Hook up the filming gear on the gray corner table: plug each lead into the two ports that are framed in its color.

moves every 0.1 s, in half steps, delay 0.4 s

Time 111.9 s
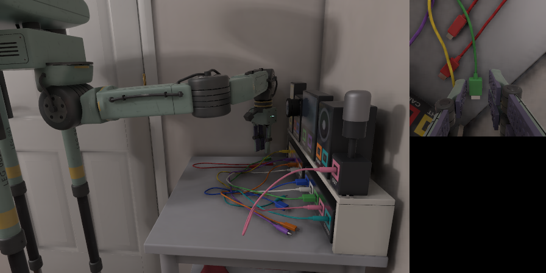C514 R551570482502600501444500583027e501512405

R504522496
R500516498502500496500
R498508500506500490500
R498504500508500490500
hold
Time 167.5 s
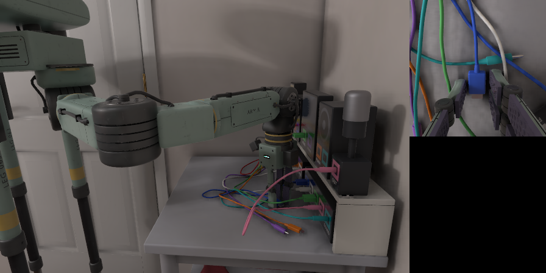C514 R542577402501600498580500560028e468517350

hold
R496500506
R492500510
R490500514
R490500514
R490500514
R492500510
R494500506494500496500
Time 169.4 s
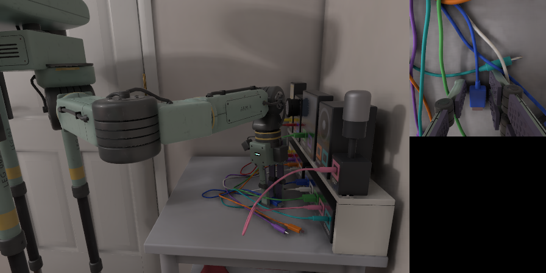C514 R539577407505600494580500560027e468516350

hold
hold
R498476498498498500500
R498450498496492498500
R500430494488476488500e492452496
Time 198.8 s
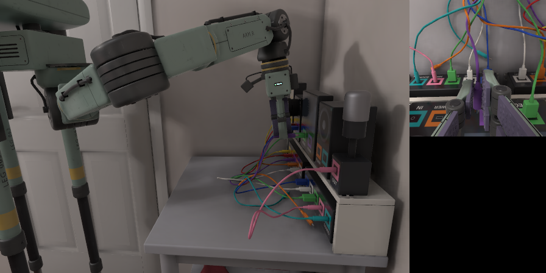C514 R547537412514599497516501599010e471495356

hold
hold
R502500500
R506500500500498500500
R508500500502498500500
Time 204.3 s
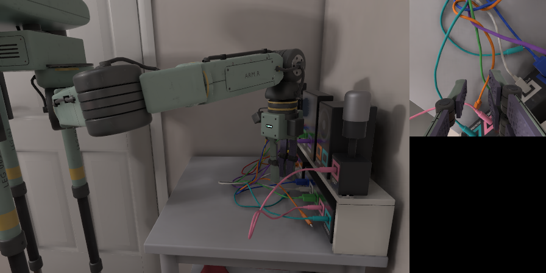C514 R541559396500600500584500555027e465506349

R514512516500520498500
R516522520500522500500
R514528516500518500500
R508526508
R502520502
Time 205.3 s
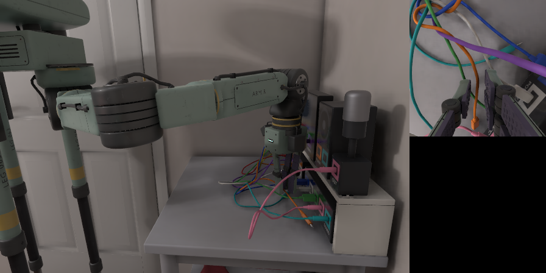C514 R545568400500600500592500539017e469511351

R500506500
hold
hold
hold
hold
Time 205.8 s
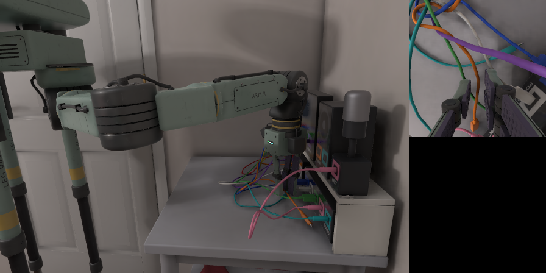C514 R545568400500600500592500539017e469511351

hold
R486494502
R470488504500502500500e480484486
R456482506494506496500e476474484
R450480506486514496500
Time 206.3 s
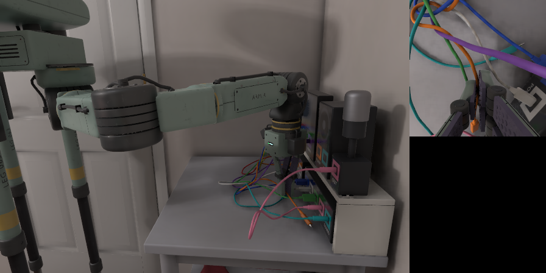C514 R545569400500600500592500539002e469511351

R452476504478526494500
R456476500472538494500
R458474496474546496500
R460478494480550498500
R456490490488552502500e498476504
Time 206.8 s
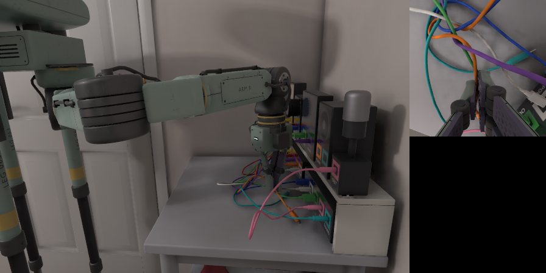C514 R536566401503600495594499534002e464507348

R456504486496552502500e488482496
R462520484500552500500e482476494
R468534486502548500500e484482494
R478548488500536502500e492502494
R488556492500522502500
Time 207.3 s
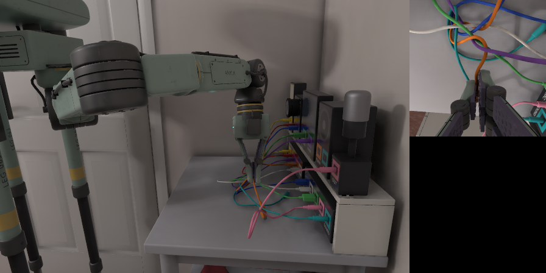C514 R524560400499597474600499493002e464498350

R496550498500510500500
R498534500
R498518502
R500506500
hold
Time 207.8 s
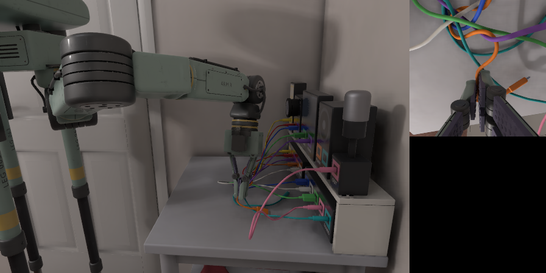C514 R517570397489596476590500457002e461497348

hold
hold
R492490500502498500500
R484482502504494498500
R472480502508484496500
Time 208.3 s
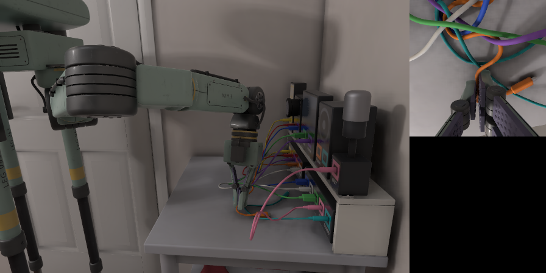C514 R517575397489597476590500456002e462499348

R462486502514476494500
R456494502520470494500e430508462
R456502502522466496500
R458512502522466498500
R460522500520470498500
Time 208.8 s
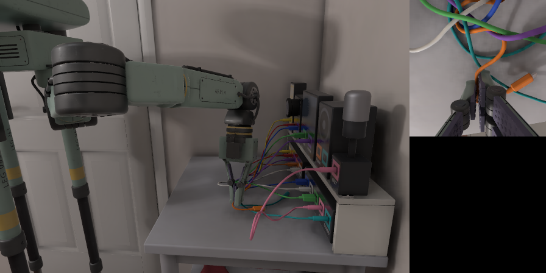C514 R514572397492597479592499461002e457498345

R470522500514480500500
R480520500508490500500
R490512500
hold
hold
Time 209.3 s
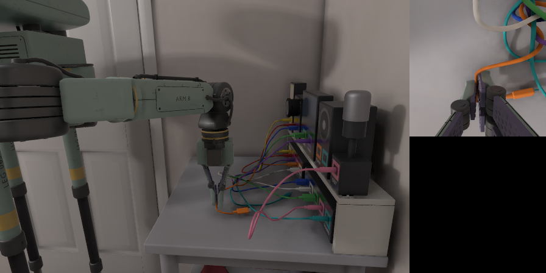C514 R502574398500600496599499489002e439505336

hold
R500500498500498500532
hold
R498500500500500500500
hold
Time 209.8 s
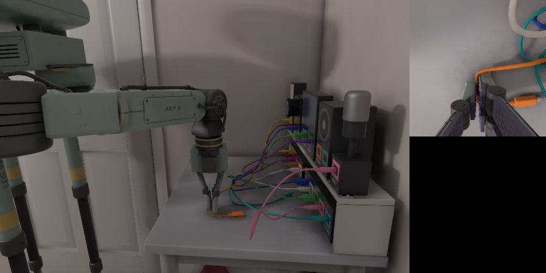C514 R500576398501600500600499494002e435508334

R500500500
hold
hold
hold
R500488500
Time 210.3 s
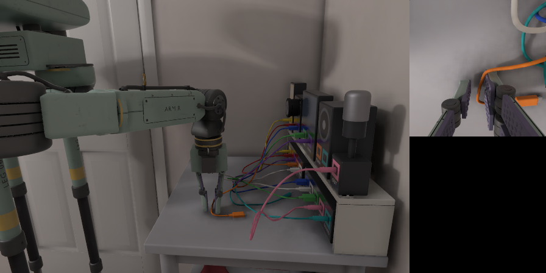C514 R499576398500600500600500494017e435508334

R500464500
R500448500498486500500
R502448498498460500500e500472504
R506458496496438500500e504480504
R508470494496428500500e504492502
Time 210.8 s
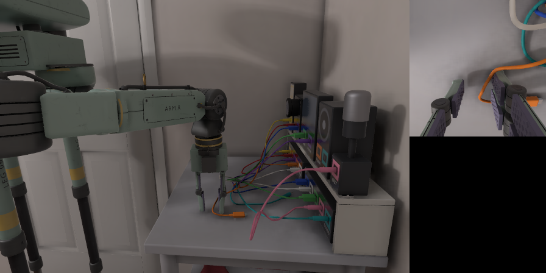C514 R500575398501600500600500494034e435507334

R512476494496422500500e506498502
R516482492496422498500e504506500
R520484490496420498500e502508498
R520490490496424496500e500510498
R524496488498424496500e500514498
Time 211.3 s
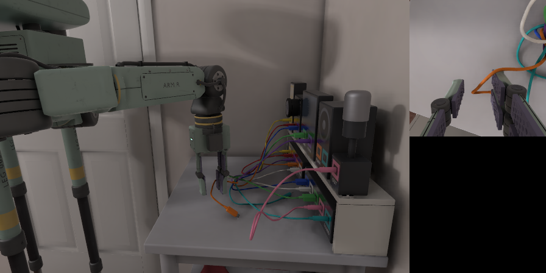C514 R501563397501600498594499535034e435502335

R526500486498422496500
R526502488498430496500
R522502488498444496500
R514502492500464498500
R508502496
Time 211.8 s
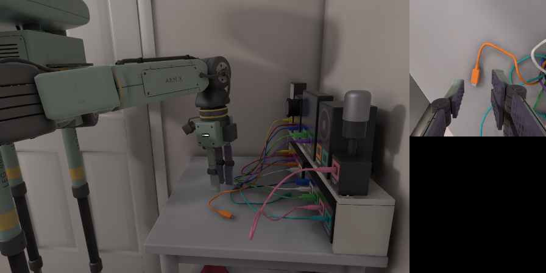C514 R506560394506600498547499588034e435504335

hold
hold
hold
R486516506502528502494e494500498
R474534512504558502500e488504496
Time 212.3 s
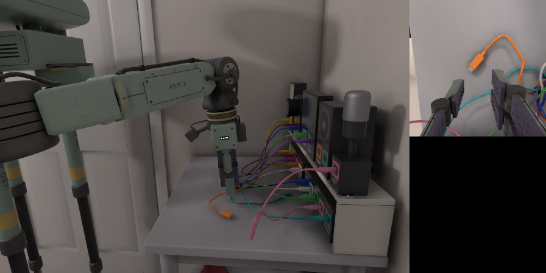C514 R511560391509600500506499600034e436509334

R472544512506576502500e484510494
R476546510508576502500e488520496
R484548506506556502500e490520496
R492546502504532500500e496522500
R498534500500514500500
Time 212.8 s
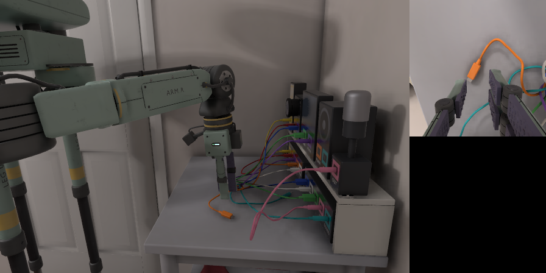C514 R507565393508600500534498594028e435509334

R500518500
hold
hold
R500500500
hold
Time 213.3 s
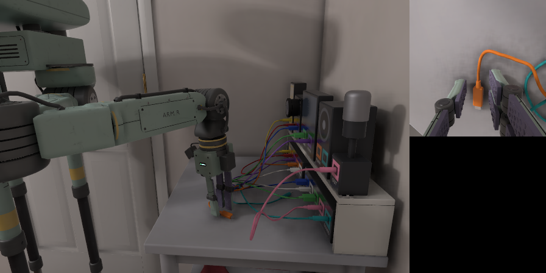C514 R505576394507600500565495576028e433514333

R500500500500500500484
hold
hold
hold
hold
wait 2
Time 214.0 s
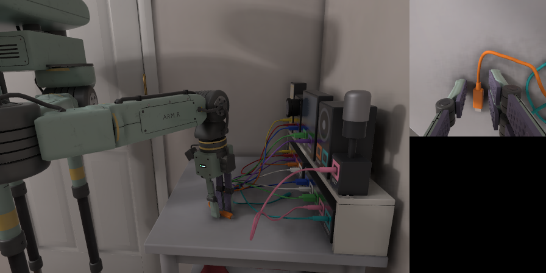C514 R505577394507600500565495576026e433515334

hold
R500504502
R502506502498500502500
R502508504496500504500
R502510504496500504500
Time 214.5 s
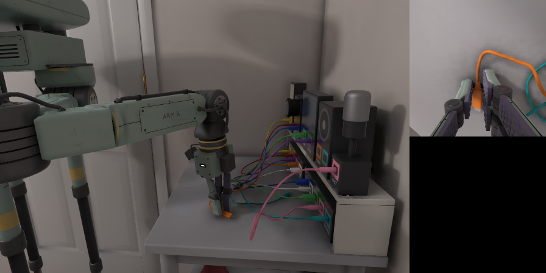C514 R504576394507600500565495576012e433515334

R502510504496500504500
R502512504498500504500
hold
hold
hold
